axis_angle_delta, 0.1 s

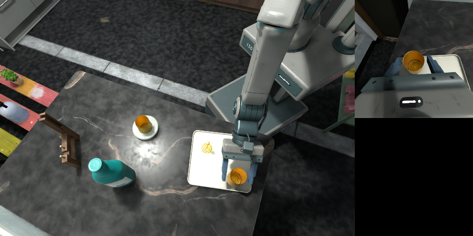R 530 325 60, 45 59 -67, 79 -61 0, 70. Camera 700 330 700, -16 -40 -90, -86 50 -7

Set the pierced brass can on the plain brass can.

position: 0.0 0.0 0.0; rotation: -0.06 1.00 0.05 0.2
